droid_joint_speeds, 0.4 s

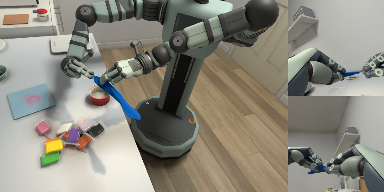R joints 83 54 55 78 -72 -21 -29, 571 -207 231, 21 98 0, 61 -13 78, 0, tips 14 34 106, 21 43 106, 7 43 108, -8 37 47. L joints 125 1 53 98 15 48 1, 588 -149 248, 50 -62 -60, -78 -3 -62, 0, tips 8 -31 105, 20 -37 104, 6 -45 106, -8 -36 47. Torso joints 610. Camera 950 95 623, -68 -21 -70, -40 91 11

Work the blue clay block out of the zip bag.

[0.00, 0.01, 0.00, 0.00, -0.01, -0.01, 0.01, 1.00, 0.000, 0.000, 0.000, 0.000, 0.000, 0.000, 0.000, 0.000, 0.000, 0.000, 0.000, 0.000, 0.00, 0.00, 0.00, 0.00, 0.00, 0.00, 0.00, 1.00, 0.000, 0.000, 0.000, 0.000, 0.000, 0.000, 0.000, 0.000, 0.000, 0.000, 0.000, 0.000, 0.000]
